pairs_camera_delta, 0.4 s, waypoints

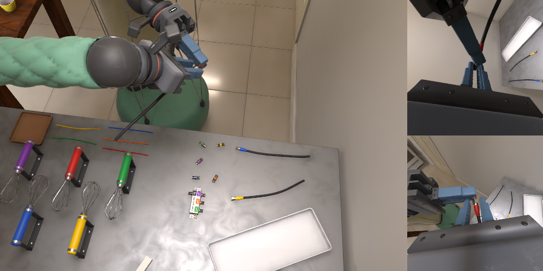R -24 -143 763, 61 -10 79, 63 67 -40, 22. L -6 -162 777, 61 77 -19, -13 33 93, 10. Camera 1814, 0 -49 -87

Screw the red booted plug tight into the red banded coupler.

R: position x=-1 y=-1 z=-1 rotation rx=+0.1 ry=+0.0 rz=+0.0 grip=-10 | L: position x=-1 y=-1 z=+0 rotation rx=-0.1 ry=+0.0 rz=+0.0 grip=-10
